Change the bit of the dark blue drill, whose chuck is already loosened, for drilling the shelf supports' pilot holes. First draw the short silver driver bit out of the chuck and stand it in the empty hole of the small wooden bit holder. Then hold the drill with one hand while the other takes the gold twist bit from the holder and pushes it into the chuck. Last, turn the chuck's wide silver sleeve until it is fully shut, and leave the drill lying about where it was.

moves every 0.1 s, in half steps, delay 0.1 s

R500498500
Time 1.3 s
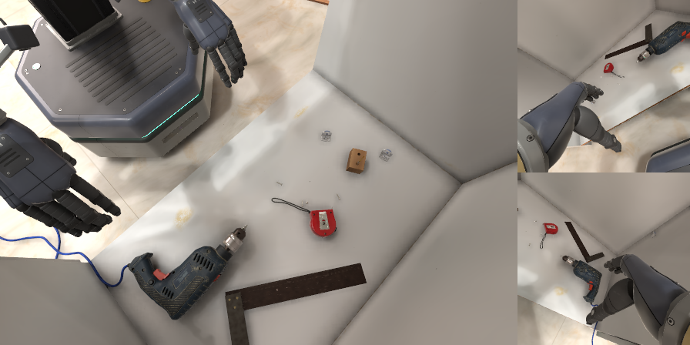C570 R429599279500600500570500429096t515488623i521606624m504606625r487607622l472604602e347592292 L469618353500600500430500572096t515512623i521394624m504394625r487393622l472396602e435617429

Lm500502500
Li498500500m500519499r500511501l500502501
L500498502i496500500m500544485r500542494l502524507
Li495500500m501555462r502563467l506554496
Lm502541456r503551448l507561468
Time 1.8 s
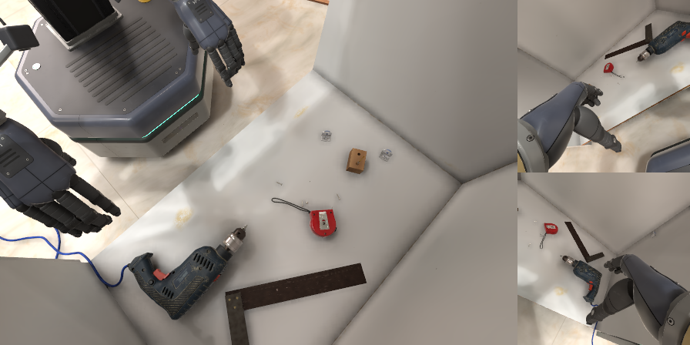C570 R429599279500600500570500429096t515488623i521606624m504606625r487607622l472604602e347592292 L469618353500600500430500572086t515512623i518395624m504428617r487422620l473411608e435617429

Li498500500l505539455
Lm501504487l501511465
Lm501501494l500499484
Lt500499500i500501500m500500495r500499495l500499494
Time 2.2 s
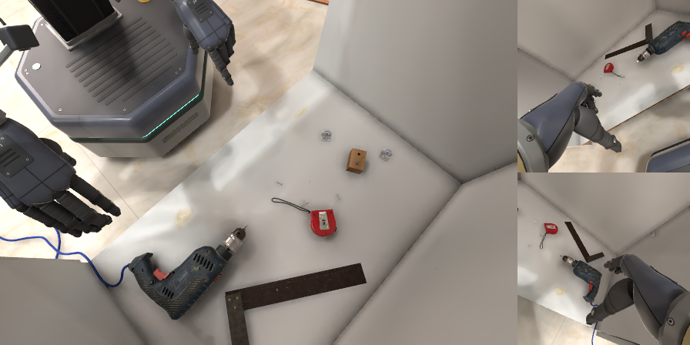C570 R429599279500600500570500429096t515488623i521606624m504606625r487607622l472604602e347592292 L469618353500600500430500572072t515512623i516395624m506456579r490460571l478462564e435617429

L501504494496500501500t500497501i500503501l501500497
L505512481492500501500t500487503i500513503m500500497r500500496l501500497
L514524459486500504500t500493502i500507502m500500499r500500499l500500499
L521536438479502507500t500490502i500510502m500500498r500500498l500500498
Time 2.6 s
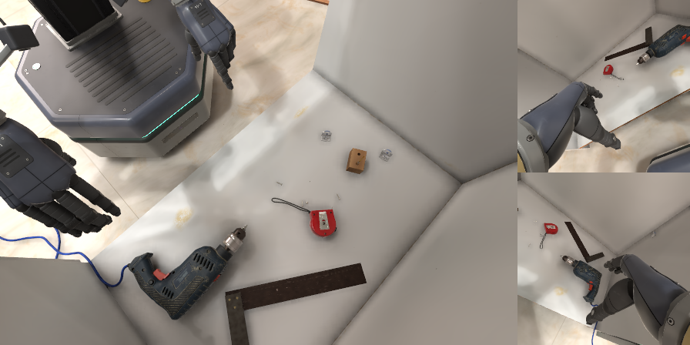C570 R429599279500600500570500429096t515488623i521606624m504606625r487607622l472604602e347592292 L470620350499600496430502572061t515505625i516403626m506456574r490460566l479461559e434617430

L527546423473502508500t500499499i500501499m500500501r499500500l500500501
L528550417471500509500t500499499i500501499
L527550415469500509500t500494499i500506499r500500501l500500501
L529550415469502509500t500497500i499500500
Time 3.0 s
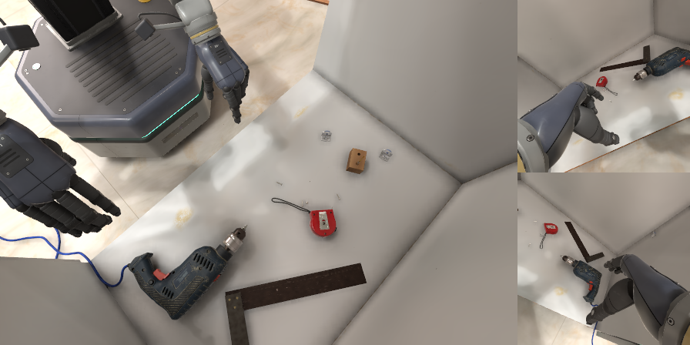C570 R429599279500600500570500429096t515488623i521606624m504606625r487607622l472604602e347592292 L475630332492597478430511571054t515501625i516407626m506456574r490460566l479461560e434617428

L529552415469502509500t500488501i500512501m500500498r500500498l500500498
L529552413469500509500t500499499i500502499m501500500r500499500l501500500
L529552413469500509500t500492499i500507499m500500501r500500501
L527552413467502507500t500494499i500507499m500500501r500500501l500500501
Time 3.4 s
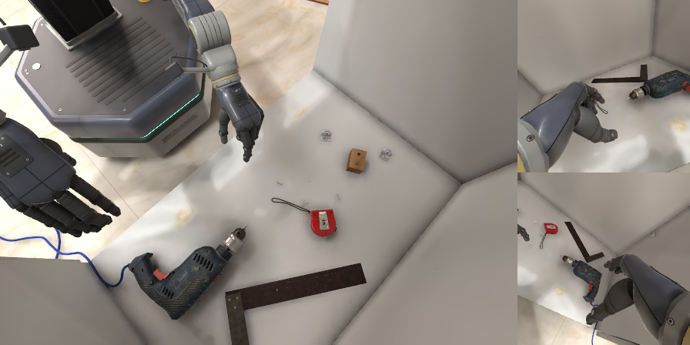C570 R429599279500600500570500429096t515488623i521606624m504606625r487607622l472604602e347592292 L481642312485589457430521568042t515493625i515415626m507456574r490460565l479461559e438618423

L526552417469500507500t500490500i500512500
L520552422473500508500t500489500i500512500
L515544437481500505500t500490500i500512500
L512532458486500502500t500491500i500505500
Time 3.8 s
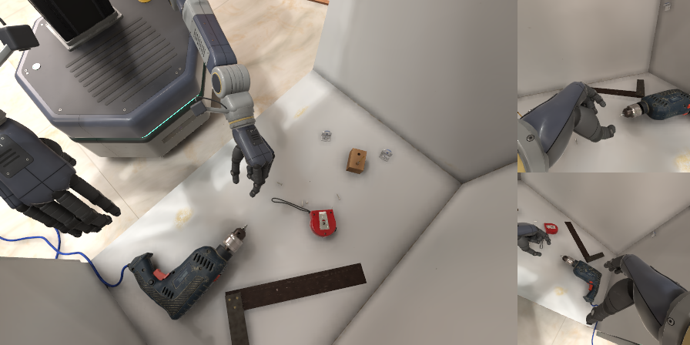C570 R429599279500600500570500429096t515488623i521606624m504606625r487607622l472604602e347592292 L486652295479578441429529564027t515483625i515426625m506456574r490460566l478461560e447617413

L505524469488500502500t500492500i500505500
L504522471490500504500t501494499i501509498m500500499r500500499l501500499
L504522471492500503500t501482494i503522493m500500497r500500497l501500497
L503526477t500496499i500504499m499500500r500500499l501500500
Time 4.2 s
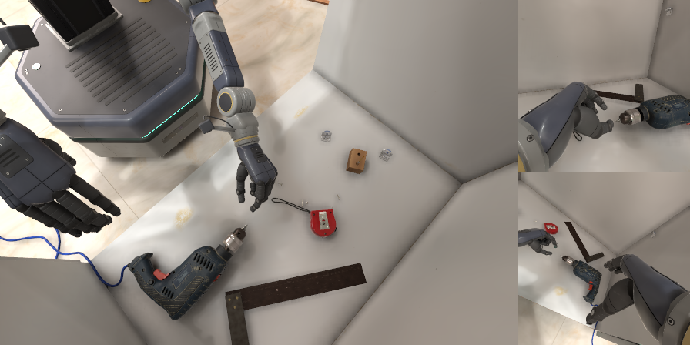C570 R429599279500600500570500429096t515488623i521606624m504606625r487607622l472604602e347592292 L487659285477572434428533561010t516472624i516437624m506456574r490460566l479461559e456616408

L500530484t501489497i501507498m500500499r500500499l500500499
L498528488t499508503i498488504m500500502r500500502l500500502e569468477
L499522492e549474478
L499516494
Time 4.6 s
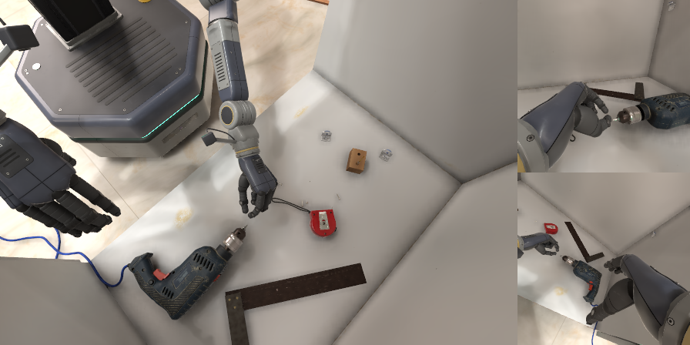C570 R429599279500600500570500429096t515488623i521606624m504606625r487607622l472604602e347592292 L488665282477571433428534561002t516466623i516441624m506456573r490460565l479461559e471610404

hold
L498500498
hold
L498500500
hold
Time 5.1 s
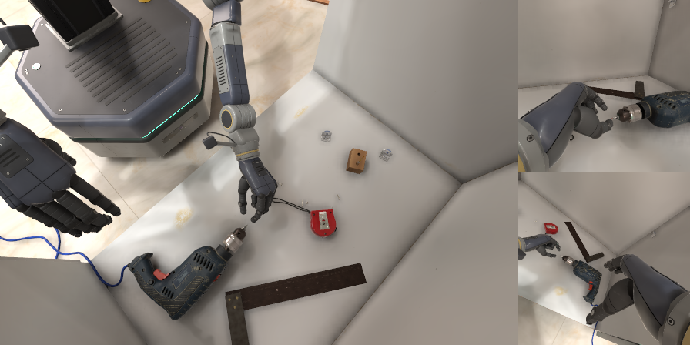C570 R429599279500600500570500429096t515488623i521606624m504606625r487607622l472604602e347592292 L487666281477571434428534561011t515471624i516436625m506456574r490460566l479461560e474608401

hold
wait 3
L498496500
hold
L500498500498500500500
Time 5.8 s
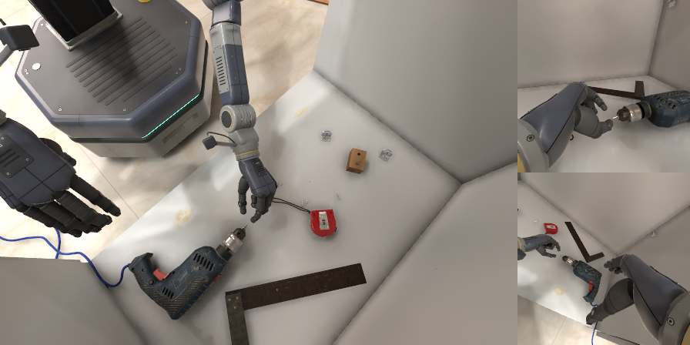C570 R429599279500600500570500429096t515488623i521606624m504606625r487607622l472604602e347592292 L487666281477571434428534561011t515472624i516436625m506456574r490460566l479461560e474608401

hold
Lt500499500i500501500
L497504496t500496499i500503499m500500499r500500499l500500499
L494512489t500499500i499500500m499500500r500500499l501500500
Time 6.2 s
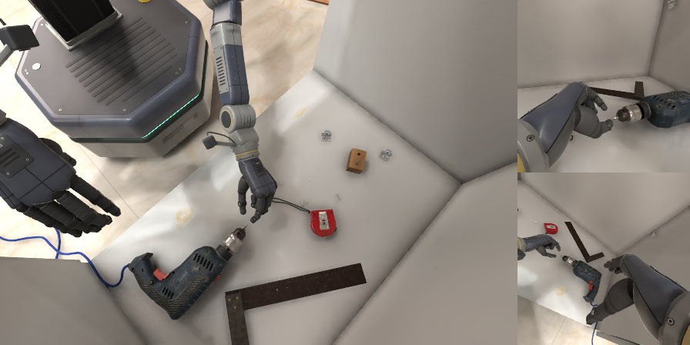C570 R429599279500600500570500429096t515488623i521606624m504606625r487607622l472604602e347592292 L487666281477571433428534561011t515472624i516436625m506456574r490460566l479461560e474608401

L493516483t500498500i500502500m500500499l501500500
L493516483t500501501i500499501m500500501r500500501
L493518483t500499500i500501500
L491518483t500494498i500506498m500500499r500500499l500500499
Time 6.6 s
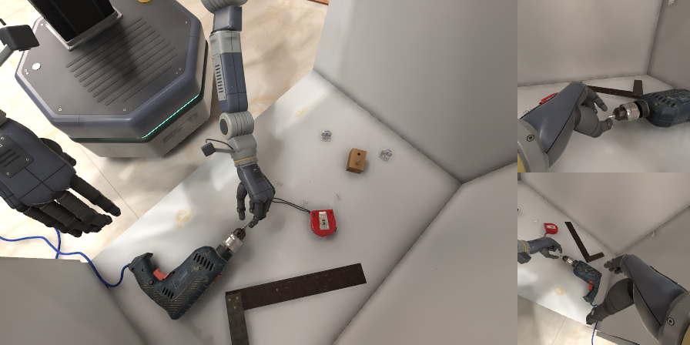C570 R429599279500600500570500429096t515488623i521606624m504606625r487607622l472604602e347592292 L486669278477571433428534561008t515469624i515437625m506456574r490460566l479461559e475605395

L496510486t500498500i500502500m500500499r500500499l499500500
Lt500495499i500505499l500500499
Lt501492498i501507498m500500497r500500497l500500498
Lt500501501i500500501m500500501r500500501l500500501
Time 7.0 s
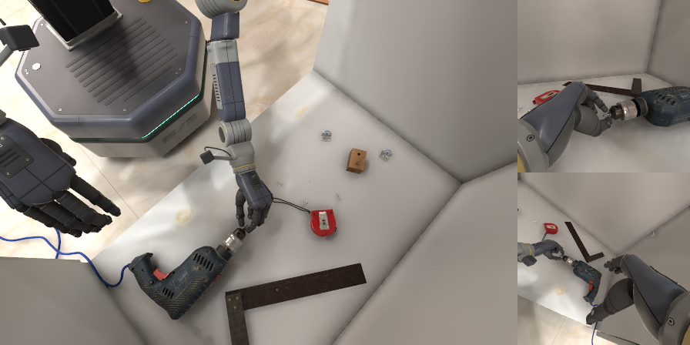C570 R429599279500600500570500429096t515488623i521606624m504606625r487607622l472604602e347592292 L485673275477571433428534561003t515466624i516440625m506456573r490460565l478461559e474603389

Lt500500501i500500501l500500501
Lt500502501i500498501r500500502
Lt500493498i501507498m500500499r500499499l501499499
Lt499500500i499500500m500500499r500500499l501500500
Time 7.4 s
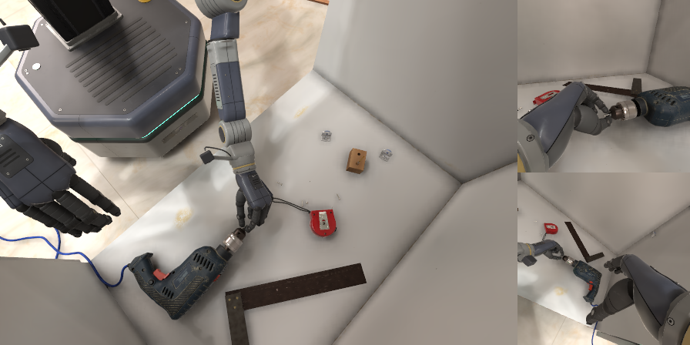C570 R429599279500600500570500429096t515488623i521606624m504606625r487607622l472604602e347592292 L485673275477571433428534561000t515465624i516443625m506457574r490460566l478461559e474603389

Lt500499501i500501501m500500501r500500501
Lt500498500i500502500m500500501r500500501
Lt501494498i501505498m500500498r500500498l500500498
Lr500500497
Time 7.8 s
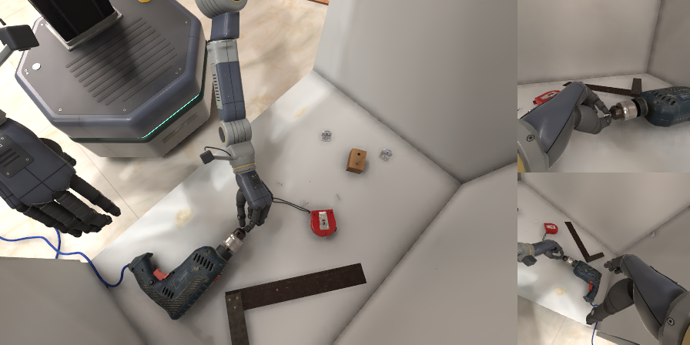C570 R429599279500600500570500429096t515488623i521606624m504606625r487607622l472604602e347592292 L485673275477571433428534561000t515464624i516444626m506457574r490460566l479461559e474603389

Lt501493498i501507498m500500497r500500497l500500497
Lt501494499i501505499m500500497r500500497l500500497
Lt501495499m500500497r500500497
Lm500500497l500499498
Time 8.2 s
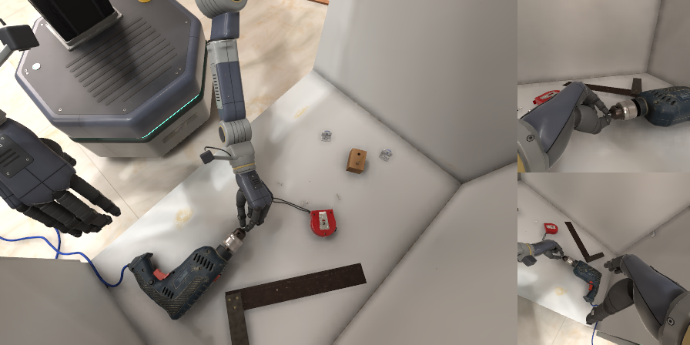C570 R429599279500600500570500429096t515488623i521606624m504606625r487607622l472604602e347592292 L485673275477571433428534561000t515462624i516445625m506456571r490460563l479461557e474603389

L498498500m500500497r500499498
L500498502l500499499
L503498508
L510498515
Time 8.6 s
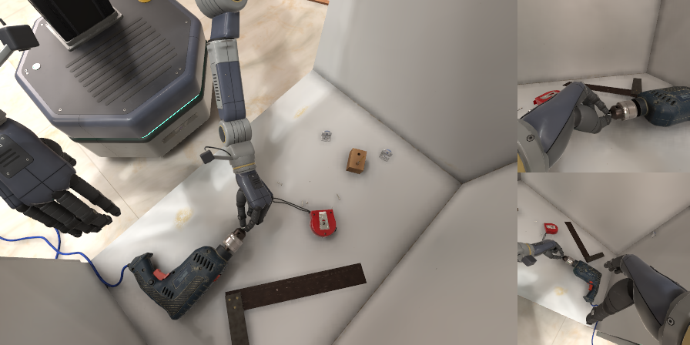C570 R429599279500600500570500429096t515488623i521606624m504606625r487607622l472604602e347592292 L485673275477571433428534561000t515462624i517445625m506456567r490459560l479460554e474603389

L517498520
L520498525
L522498527
L531492532501502496500
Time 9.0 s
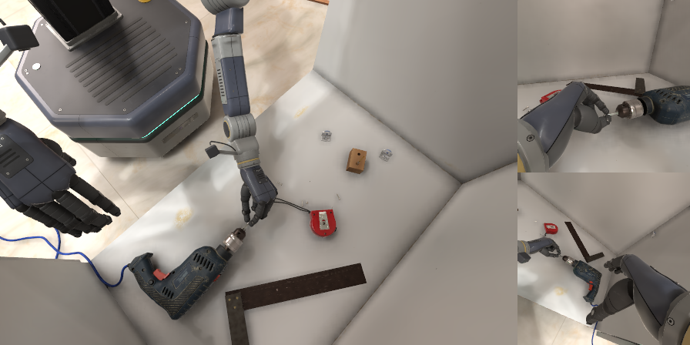C570 R429599279500600500570500429096t515488623i521606624m504606625r487607622l472604602e347592292 L488672278477571433428534561000t515462624i517445625m506456567r490459560l478460554e476604394

L542482538504506489500
L553472544507510481500
L566464548510512476500
L573462551512514474500t500494498i500506498m500499499r499499499
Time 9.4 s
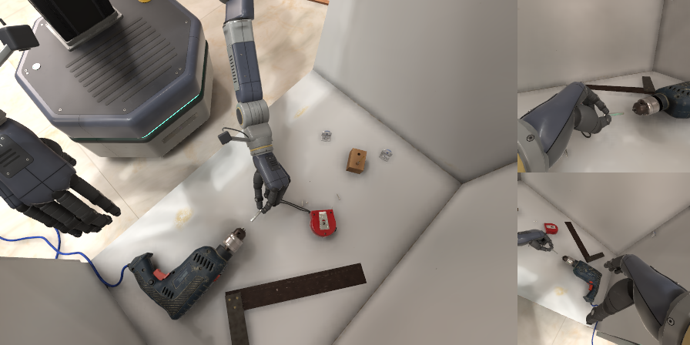C570 R429599279500600500570500429096t515488623i521606624m504606625r487607622l472604602e347592292 L498669287481575436434538565000t515462624i517445625m506456567r490459560l478460554e482604404

L573460555512514472500t501493498i501507498m500499498l500499499
L573460555512514472500t501492497i501508497m500499498r500499498l500499498
L573460555512516472500t502490497i502509497m500500498r500499498
L573462555512516472500t502489497i502510496m500500498r500499498
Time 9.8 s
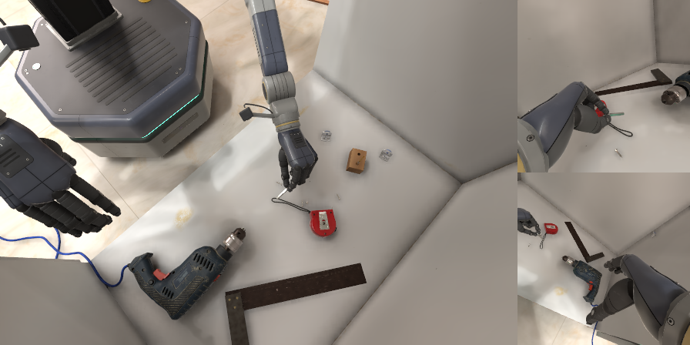C570 R429599279500600500570500429096t515488623i521606624m504606625r487607622l472604602e347592292 L512662298490582444447544573000t515461624i516446625m506455565r490458559l478459553e494596415

L573462555512516472500t502488496i502511496l500500499e562414519
L568464550512514472500t502492497i501508497r500499499e552416512
L564468545512514472500e539426506
L554474536514516472500t501495499i500506498
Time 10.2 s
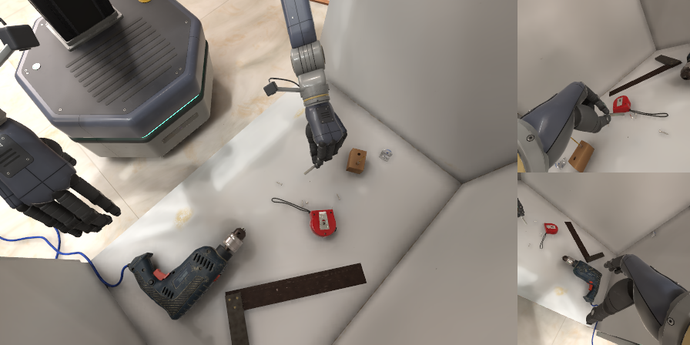C570 R429599279500600500570500429096t515488623i521606624m504606625r487607622l472604602e347592291 L529654311503588452467546582000t515460624i517446625m506455563r490457557l478459552e507578421

L549478531514516470500t501496499i500504498m500500501
R498500502 L545482527512514470500r500501501l501500501
L545482527512514472500m500500502r500501502
R503506495 L542482526514516472500l501500502
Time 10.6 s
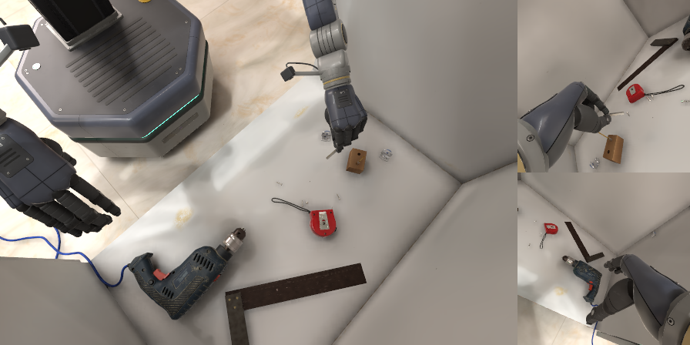C570 R429599279500600500570500429096t515488623i521606624m504606625r487607622l472604602e347592292 L543649320520590460489542590000t515461624i516446625m506455564r490457556l478459551e512567422

R510516488 L540484520514516470500
R520534475503498504500 L532492513512514470500
R531552463505496505500 L523498507512514470500
R537566454505496503500 L519502503512516470500
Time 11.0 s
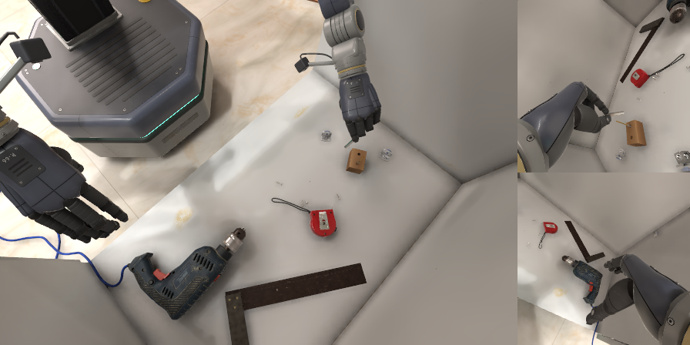C570 R432603276499600501570502429096t515488623i521606624m504606625r487607622l472604602e348593292 L553646325536587466509533594000t515461624i516445625m506455565r490458558l479459553e513561421

R541572449505496503500e516504500 L516504502514516470500
R540574447505496505500e521498493 L516504500514514470500
R541572449505494503500e529496489 L514504500512514470500
R543572449505494503500e533496489 L514506500512514472500
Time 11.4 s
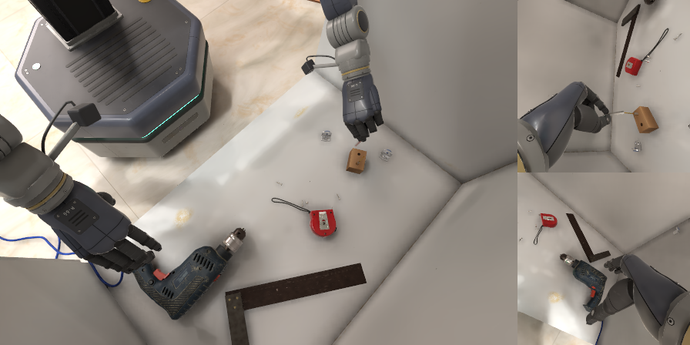C570 R440619265494600506572508432096t515488623i521606624m504606625r487607622l472604602e352594292 L557647325552580469526520595000t515461624i516445625m506455565r490458558l479459553e513562420

R542574447505496503500e540492486 L514510500512514474500
R539572451505496503500 L512516500509512478500
R534570458504496501500 L509522503507508483500
R531570463502498502500 L506528501504506487500
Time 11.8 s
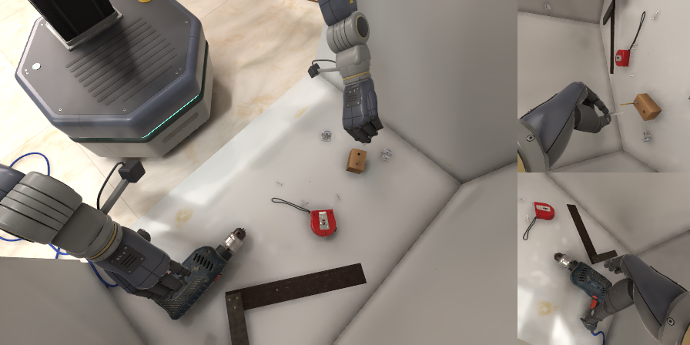C570 R449635254490599510575514435096t515488623i521606624m504606625r487607622l472604602e360592288 L561649325564571469538505592000t515461624i516445625m506455565r490458558l479459553e513565418

R531570463502498502500 L504534499503504491500
R522560472 L502534500
R510546488500500500500 L500530500
R504532497 L498522500
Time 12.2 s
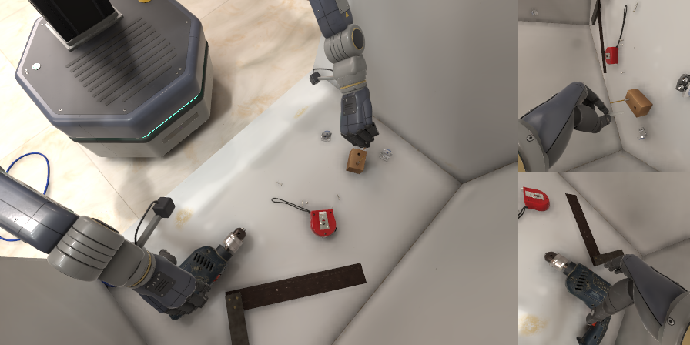C570 R455649247488598513576518437096t515488623i521606624m504606625r487607622l472604602e370592288 L562656325567567469542500591000t515461624i516445625m506455565r490458558l479459553e510571415

R500520500 L498514502
R500510500 L500506502
L500502500
hold
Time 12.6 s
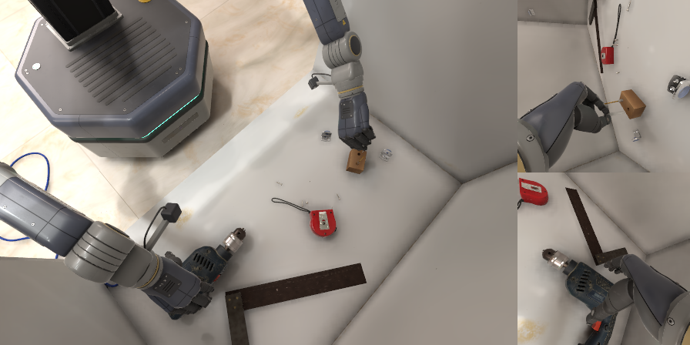C570 R456656246488598513576518437096t515488623i521606624m504606625r487607622l472604602e371593289 L562660325567567469541500591000t515461624i516445625m506455565r490458558l479459553e509574414

hold
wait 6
R498498502
hold
hold
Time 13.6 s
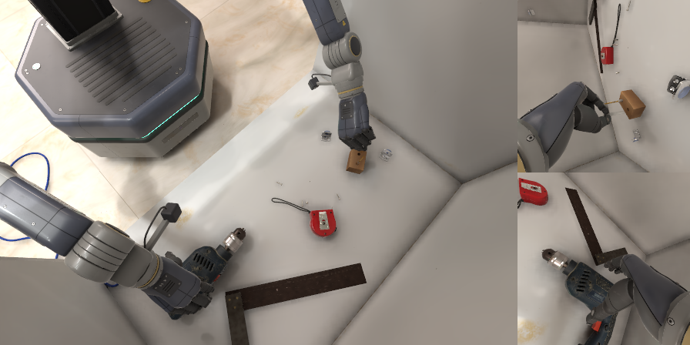C570 R456656247488598512576517437096t515488623i521606624m504606625r487607622l472604602e371593289 L562660325567567469541500591000t515461624i516445625m506455565r490458558l479459553e509574413

L498500500
L498502500
L498504500498500502500
L498506500
L498506498498502502500
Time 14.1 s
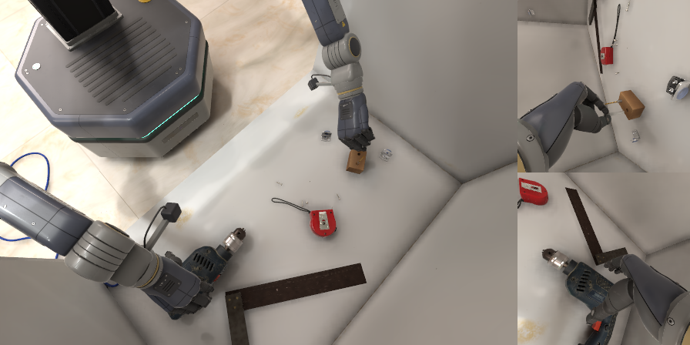C570 R456656247488598512576517437096t515488623i521606624m504606625r487607622l472604602e371593289 L562661325567568469541501591000t515461624i516445625m506455565r490458558l479459553e508575413

L498504498
L500502500500500502500
R500498500 L498502500
L500504502t501495498i500504499m500501501l500501500
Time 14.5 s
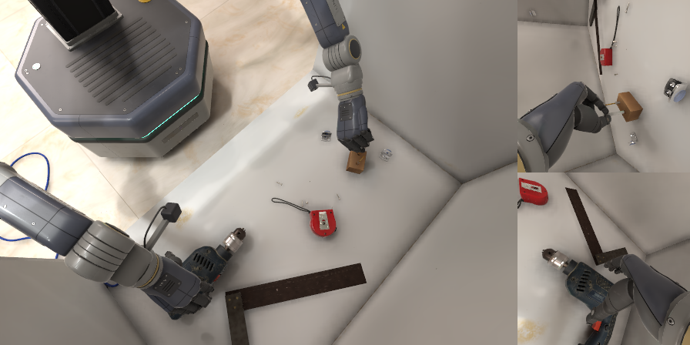C570 R456656247488598512576517437096t515488623i521606624m504606625r487607622l472604602e371593289 L562663325565569468542502591000t515461624i516445625m506455565r490458558l479459553e508576412

L500504502
L500502500
L498502500
hold
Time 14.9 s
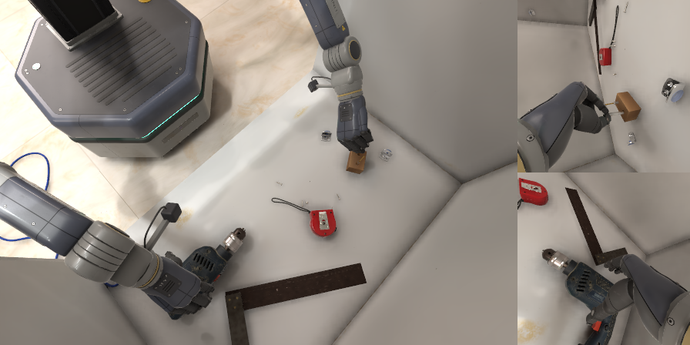C570 R456656247488598512576517437096t515488623i521606624m504606625r487607622l472604602e371593289 L562664325565569468542502591000t515461624i516445625m506456566r490458558l478460553e507576411

hold
hold
hold
L500498500i501506498
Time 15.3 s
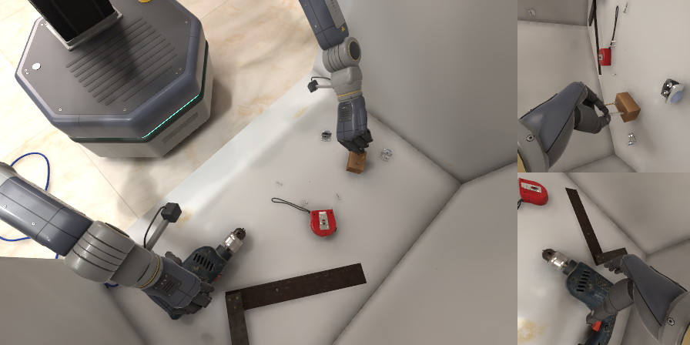C570 R456656247488598512576517437096t515488623i521606624m504606625r487607622l472604602e371593289 L562664325565569468542502591000t515460623i516445625m506456566r490458558l478460553e507577411

L498494500t501494499i501507498m500499499
L498492498t501496499i501506498r500500499l500499499
Li501505499
Ll501500500
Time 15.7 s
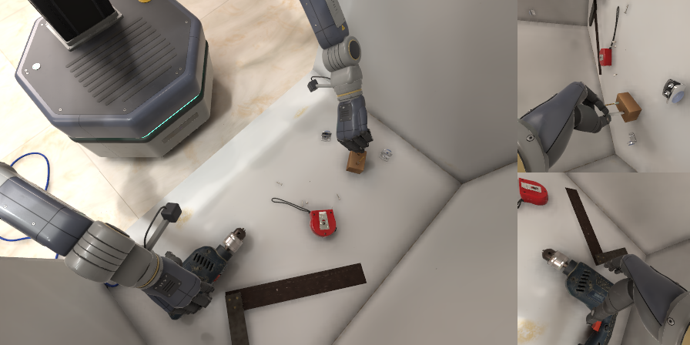C570 R456656247488598512576517437096t515488623i521606624m504606625r487607622l472604602e371593289 L562663325565569468542502591000t515461624i516445625m506455565r490458558l478459553e508576411

L498500500r500500501
L500502500t501495499m500501501
L500504500
L498504500
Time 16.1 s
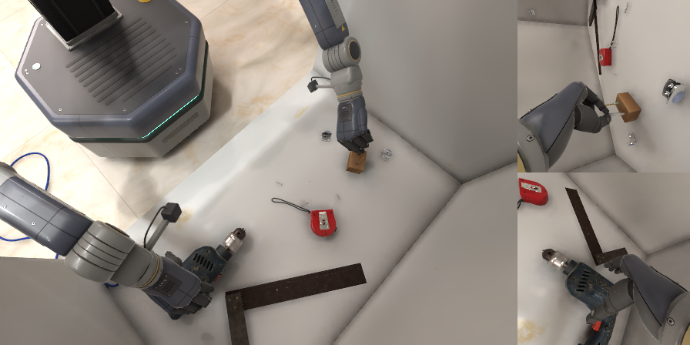C570 R456656247488598512576517437096t515488623i521606624m504606625r487607622l472604602e371593289 L562664325565569468542502591000t515461624i516445626m506456566r490458559l479459553e508576411

L498504500
Lt501494498i501507497
Lt500494498i501507497m500499499r500500499l500499499
Lt500492497i501509497m500499498r500499498
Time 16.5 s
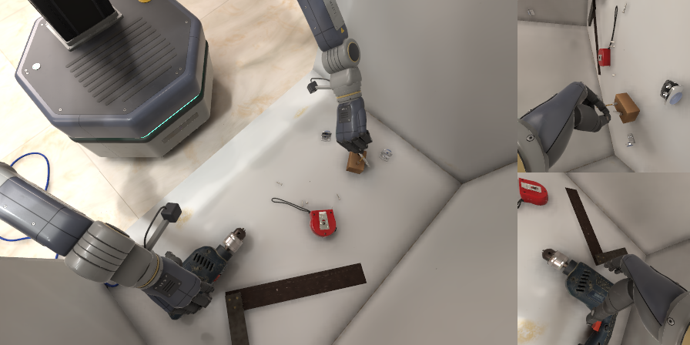C570 R456656247488598512576517437096t515488623i521606624m504606625r487607622l472604602e371593289 L562665325565569468542502591000t515459624i517447625m507456566r490458559l479459553e507577410

Lt501491497i502510497m500499498l500499499
Lt501490496i502511496m500500498r499499498l500500499
Ll500500499
L499496504498498502500t501492497i501509496m500500501r500501500l501500500
L496492511497494505500t500498499i500502499m500501505r500502503l500500503
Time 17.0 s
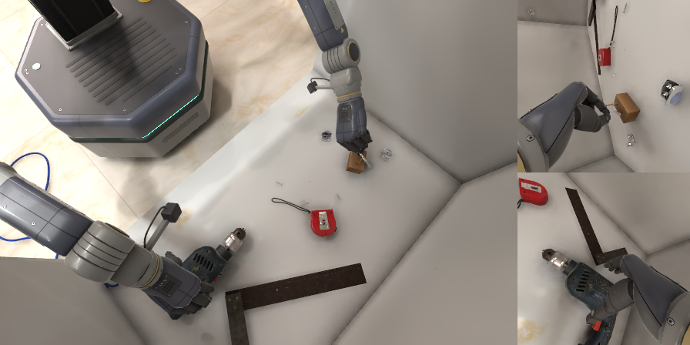C570 R456656247488598512576517437096t515488623i521606624m504606625r487607622l472604602e371593289 L562665325565569468542502591000t515458623i517448625m507455564r490457557l478458552e507577410

L493486519495486509500t500506501i499493501m500501508r500501506l501502507
L490480528494480513500i499494501m500501504r500502508l500502504
L492478528490474516500t500509501i499491501m500500502l500501502
L495482523491472518500t500503500i500497500m500500502l500500502
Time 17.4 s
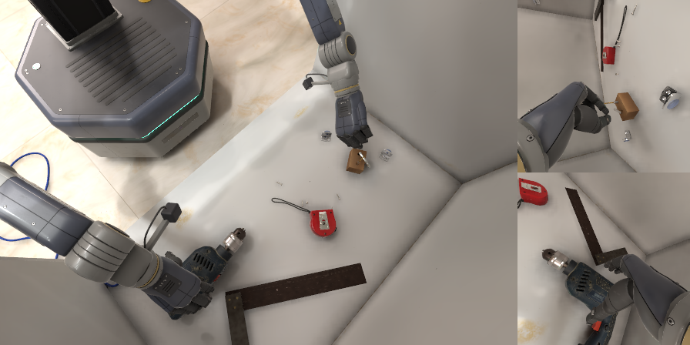C570 R456656247488598512576517437096t515488623i521606624m504606625r487607622l472604602e371593289 L560662329564572472532508594000t515462624i516444625m507456570r490459562l479460557e508576418

L496488515491472520500t500506500i499494500r500500502
L499492508489472520500t500501500i499498500m500500502
L503496504489470520500t500506500i499493500m500500502l500500501
L504498501489470520500t500501500i500498500
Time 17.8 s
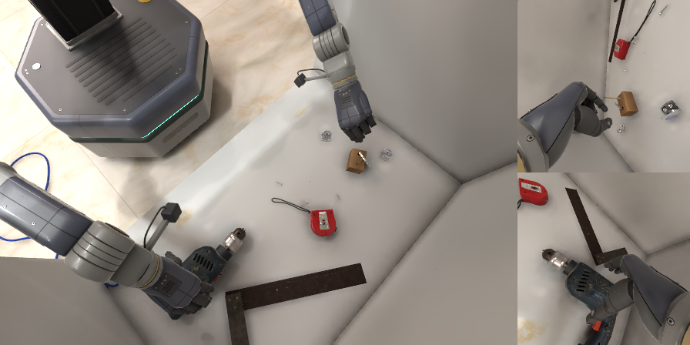C570 R456656247488598512576517437096t515488623i521606624m504606625r487607622l472604602e371593289 L559660333558579479510518598006t515468624i515438626m507456572r490460566l478460558e506579426

L504496497489470520500t500506500i500494500
L506496497491472520500t501501500i500499500
L506498497491472518500t500506500i499494500l501501501
L506498497489470518500t500501500i499499500
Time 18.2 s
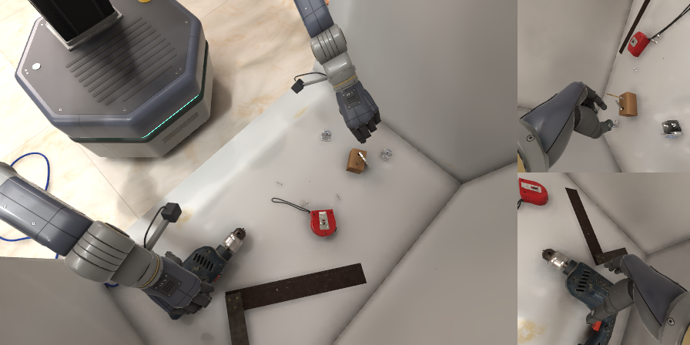C570 R456656247488598512576517437096t515488623i521606624m504606625r487607622l472604602e371593289 L560660333550585485487525596012t515472624i515434626m507456574r490460566l478460559e502586427

L504500499489470520500t500506500i500494500
L506498499489470520500t500501500i500499500
L506498499491470518500t500506500i500494500
L506498499491470518500t500501500i500499500
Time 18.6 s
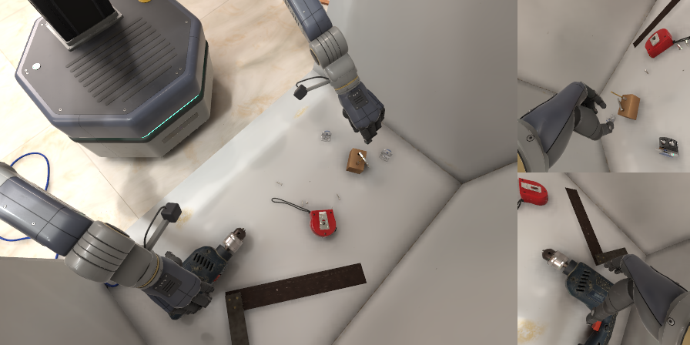C570 R456656247488598512576517437096t515488623i521606624m504606625r487607622l472604602e371593289 L561660332538592488458529586019t515477624i515429626m507456574r490460566l479461560e495594425

L506500497489470520500t500507500i500494500
L505500495489470520500t500501500i500499500
L505502495489470520500t500506500i500494500
L505502495491470518500t500501500i500500499
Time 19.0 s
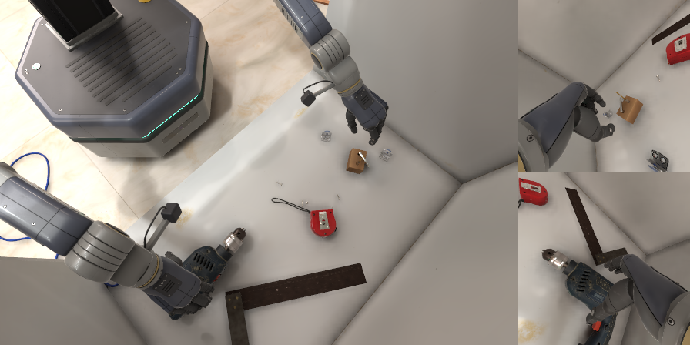C570 R456656247488598512576517437096t515488623i521606624m504606625r487607622l472604602e371593289 L562660332527595488438527574025t515481624i515425626m507456574r490460566l479461560e490600420

L505504493491470518500t500505500i500496500m500500501
L507506491489470520500t500501500i500499500
L506506489489472520500t500505500i500495500
L506506489491472518500t500501500i500499500
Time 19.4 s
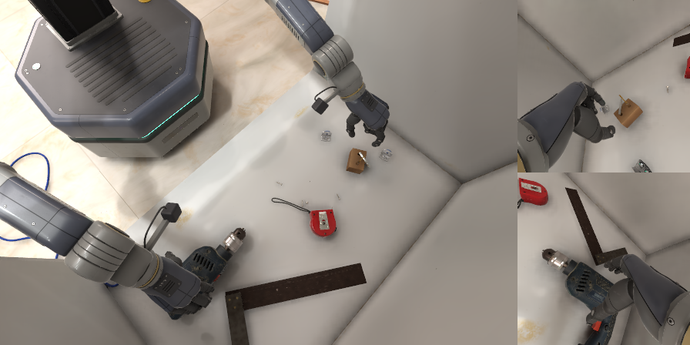C570 R456656247488598512576517437096t515488623i521606624m504606625r487607622l472604602e371593289 L563662330516598485419521555030t515484624i515422625m507456574r490460566l479461560e488601413

L504506489490472516500t500504500i500496500
L505504491492476515500t500501500i500499500
L503502495494484511500t500503500i500498500
L502500498497490507500i500499500
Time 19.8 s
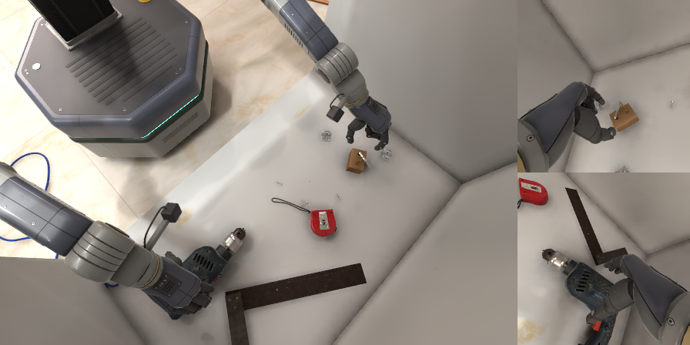C570 R456656247488598512576517437096t515488623i521606624m504606625r487607622l472604602e371593289 L564663327506598480407513535035t514487624i515418626m507456575r490460566l479461560e489599407

L500500498499494504500t501502500
Li500499500
hold
hold
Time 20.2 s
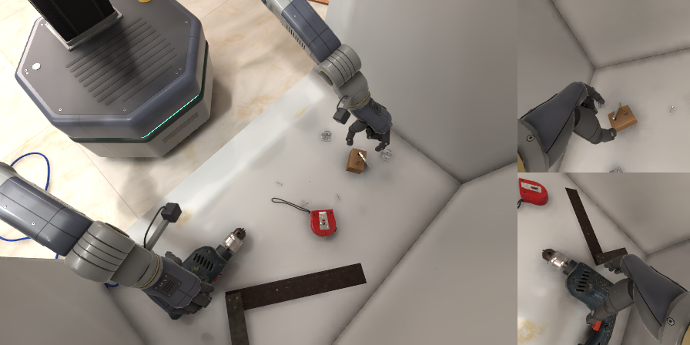C570 R456656247488598512576517437096t515488623i521606624m504606625r487607622l472604602e371593289 L564664327502598478404508528038t515490624i515417626m507456575r490460566l479461560e489599405

R500500500 L500500500
R500510500e502510500 L500508500e504506501
R500520500e502522500 L500518500e504518501
R498522502e500524500 L500522500e502524500
R498510502e500514500 L500512500e500514500
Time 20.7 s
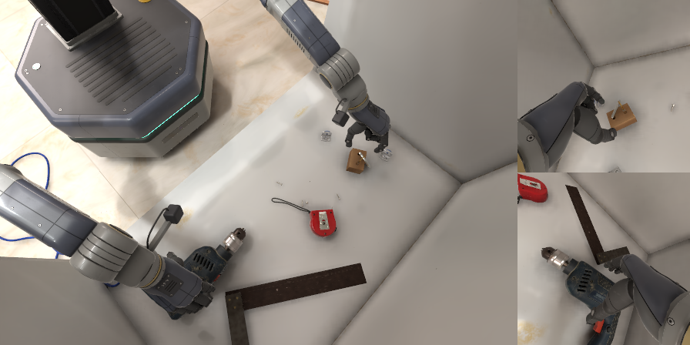C570 R456659247488598512576518437096t515488623i521606624m504606625r487607622l472604602e371595289 L564667327502598478404508528038t515490624i515417626m507456575r490460566l479461560e490600405

hold
R500498500
hold
hold
L498502500
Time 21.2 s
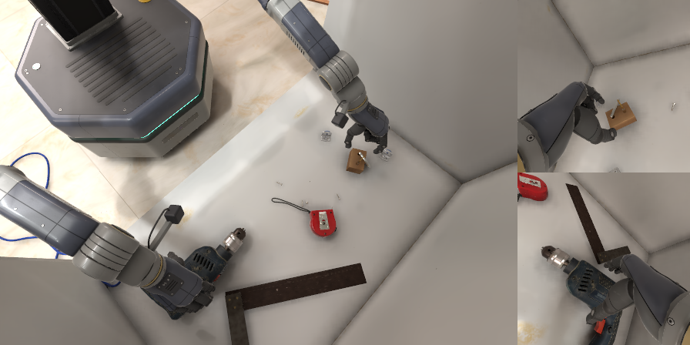C570 R456660247488598512576517437096t515488623i521606624m504606625r487607622l472604602e371597289 L564668327502598478405508528038t515490624i515417626m507456575r490460566l479461560e490602405

L498506500t500499500i500501500
L498514500t500494500i501505500m500500499r500500499l500500499
L500518500t500498500i500502500l500499500
L500522500t500496500i500504500l500500499
